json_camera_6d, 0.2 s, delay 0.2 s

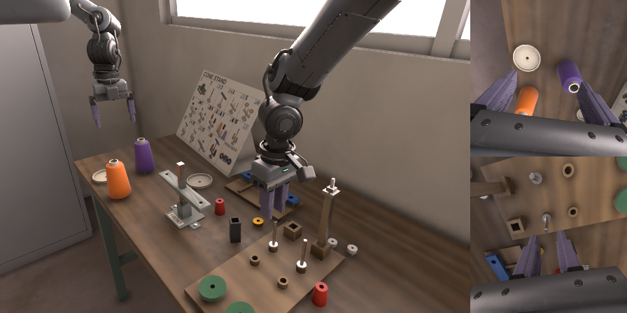R 81 113 659, -1 89 46, -77 29 -57, 28. L -379 -115 966, -1 89 46, 87 -22 44, 94. Base. Camera 528, 1 -89 -46
{"right": {"position": [0.081, 0.113, 0.659], "rotation": [0.636, 0.359, -0.683, -0.772, 0.288, -0.567], "gripper": 0.028}, "left": {"position": [-0.379, -0.115, 0.966], "rotation": [-0.496, -0.399, 0.771, 0.868, -0.221, 0.444], "gripper": 0.094}, "base": [0.000, 0.000, 0.000]}

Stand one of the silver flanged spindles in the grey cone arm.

{"right": {"position": [0.088, 0.117, 0.656], "rotation": [0.635, 0.358, -0.684, -0.773, 0.289, -0.565], "gripper": 0.028}, "left": {"position": [-0.379, -0.115, 0.966], "rotation": [-0.496, -0.400, 0.771, 0.869, -0.220, 0.444], "gripper": 0.094}, "base": [0.000, 0.000, 0.000]}
